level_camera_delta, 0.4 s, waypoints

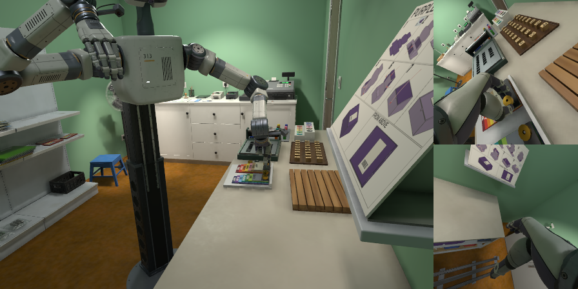R -283 35 776, 0 100 0, 64 0 -77, 96, tips 15 -12 123, 21 106 124, 4 106 125, -13 107 122, -28 104 102. L 211 489 1272, 1 100 0, -27 0 -96, 17, tips 15 -29 124, 24 -61 126, 6 -62 125, -10 -43 56, -22 -42 51. Base. Camera 559, -1 29 96, 100 5 0

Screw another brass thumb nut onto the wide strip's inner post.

R500500500 L501505501500500500485t501487497i499507498m500506498r500500500l500500500 B500500500
